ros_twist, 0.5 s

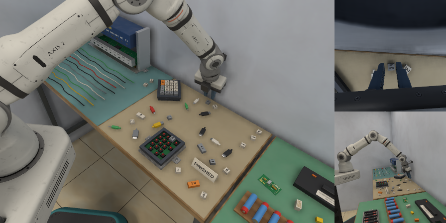R 499 -542 866, 28 -15 -95, -49 -87 -1, 22. Base. Camera -259 -408 1479, 72 3 -69, 9 -100 4

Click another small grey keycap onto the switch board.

twist: {linear: {x: 0.002, y: -0.003, z: -0.034}, angular: {x: 0.00, y: 0.00, z: 0.00}}
gripper: {position: 0.022}
cmd_vel: {linear: {x: 0.000, y: 0.000}, angular: {z: 0.000}}
